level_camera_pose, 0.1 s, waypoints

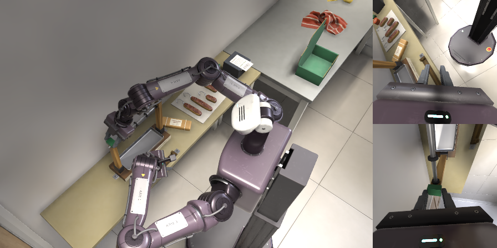R -279 1142 689, -44 88 -18, 74 24 -63, 36. L -53 1277 656, 37 82 43, 19 38 -90, 26. Base. Camera 2230, 2 83 56, 100 -2 0
R430786422456588482574524437036 L487819414537582543519538410026 B500500500

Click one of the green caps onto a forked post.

R430785422455588482574525437000 L487819414537582542519538409026 B500500499
